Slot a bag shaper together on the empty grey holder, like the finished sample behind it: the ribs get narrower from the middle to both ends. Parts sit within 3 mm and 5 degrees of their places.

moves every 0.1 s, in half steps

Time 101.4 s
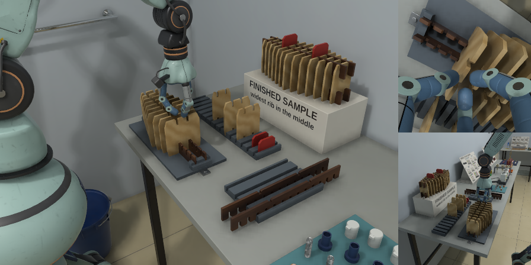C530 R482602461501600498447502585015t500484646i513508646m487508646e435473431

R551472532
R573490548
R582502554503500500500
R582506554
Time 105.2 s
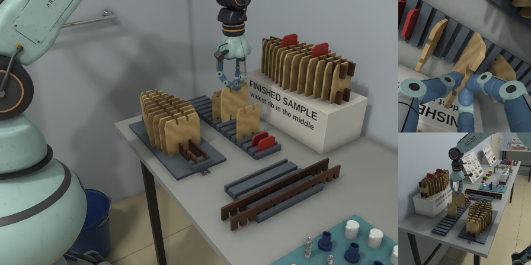C530 R519597485501600500448500585001t500489646i505505644m495505645e453490443

R460404472497500500500m522485481
R452420461
R439442448
R430464435m522485482
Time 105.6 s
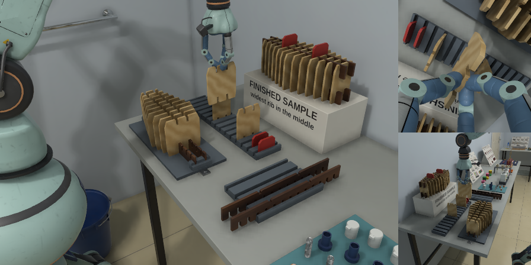C530 R507577476502600500448501585001t500489646i505505644m495505645e440477434

R424484427
R426506426497500500500
R429530430
R443556445
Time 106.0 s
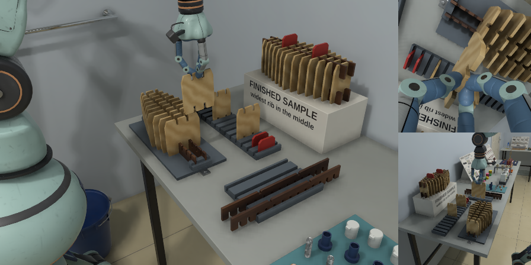C530 R491578461503600499448502585001t500489646i505505644m495505645e427468425

R460580465
R473584480
R485570489
R491544494
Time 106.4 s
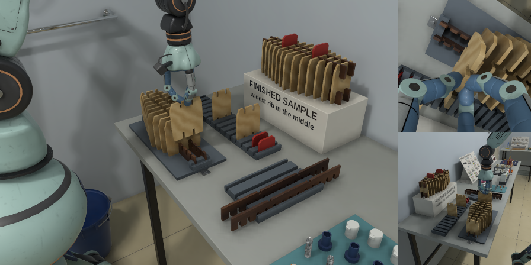C530 R485593456502600499448502585001t500489646i505505644m495505645e430470426

R496518498
hold
R500500500
hold
